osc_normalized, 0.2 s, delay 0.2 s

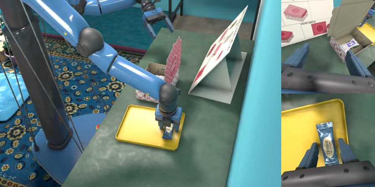R 607 -226 21, 0 21 -98, 100 -1 0, 53. L 482 232 175, 62 -59 -53, -69 -72 0, 94. Base. Camera 764 -1058 956, -23 71 -66, 96 26 -5

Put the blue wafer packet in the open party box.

[0.001, 0.001, -0.004, -0.012, -0.004, 0.000, 0.56, 0.000, 0.000, 0.000, 0.000, 0.000, 0.000, -1.00, 0.000, 0.000, 0.000]
